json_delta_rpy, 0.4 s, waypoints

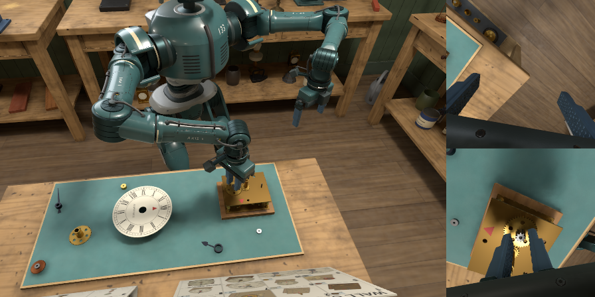R 468 -138 907, -1 0 -100, -99 -15 1, 23. L 439 197 993, 0 0 -100, 0 100 0, 110. Base. Camera 880 -482 1632, -55 40 -73, 58 81 1

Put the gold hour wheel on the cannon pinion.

{"right": {"position": {"x": -25.8, "y": -72.0, "z": 36.9}, "rotation": {"roll": 0.0, "pitch": 0.1, "yaw": 0.0}, "grip": 0.32}, "left": {"position": {"x": -0.3, "y": 0.2, "z": -0.1}}, "base": {"forward": -0.2, "left": 0.0, "turn_left": 0.0}}
